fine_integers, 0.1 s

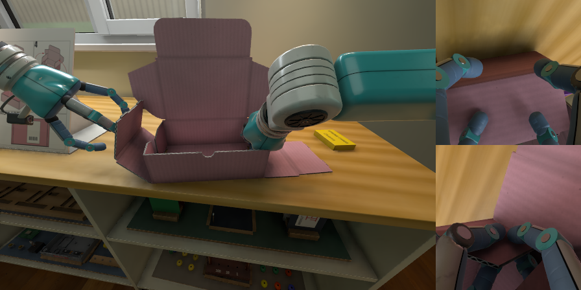R 502 -89 27, 69 2 -73, -67 40 -62, 8, tips 0 -13 123, 8 0 123, 0 9 123, -5 0 122. L 454 206 90, 28 -58 -77, 69 68 -26, 62, tips 0 38 123, 38 0 123, 0 -38 123, -38 0 123. Base. Head 0 31. Camera 167 0 224, 86 0 -52, 0 -100 0
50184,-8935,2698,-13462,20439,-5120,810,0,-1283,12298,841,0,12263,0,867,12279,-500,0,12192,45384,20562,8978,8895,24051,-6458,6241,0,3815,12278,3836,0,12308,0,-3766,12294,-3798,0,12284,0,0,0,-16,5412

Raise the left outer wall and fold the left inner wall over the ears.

50195,-9154,2083,-13549,20503,-5245,0,0,25,11536,-994,0,11076,0,-1055,11060,1252,0,11040,45766,16699,10537,9074,24454,-5602,6521,0,3733,12273,3868,0,12292,0,-4057,12380,-3872,0,12260,-3,0,1,4,5403
